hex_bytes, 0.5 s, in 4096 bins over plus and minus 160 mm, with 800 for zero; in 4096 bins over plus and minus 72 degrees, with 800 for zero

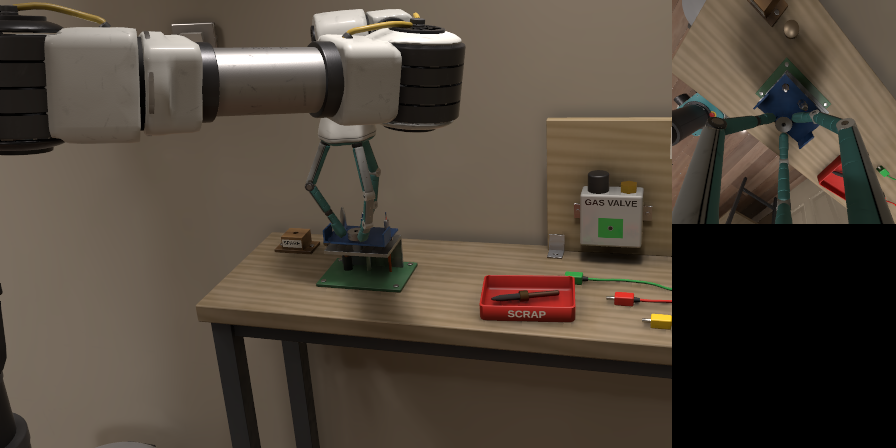R -19 502 1231, -1 100 0, 99 0 -12, 30, tips 0 -22 199, 18 10 199, -18 10 199. Base. Camera 597, -4 37 93, 100 10 0

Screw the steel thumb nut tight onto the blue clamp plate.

80A7FD804804802A15DF180081B80E7F88098028067F0802800800800
